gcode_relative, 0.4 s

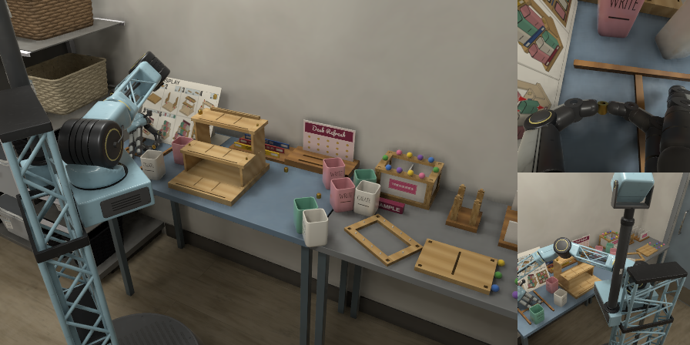R 417 630 12, 20 -59 -78, -88 -46 12, 13, tips 0 -21 157, 30 113 167, 0 15 159, -30 116 165. Base. Camera -137 -1249 1020, 43 74 -52, 85 -52 -3

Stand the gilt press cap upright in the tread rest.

G91 G1 X-1.5 Y-0.8 Z13.0 A0.0 B0.0 C0.0 S0.0
M100 (index) 0.0 -3.1 2.1
M100 (middle) 0.0 0.8 1.0
M100 (ring) 0.0 -0.7 0.9
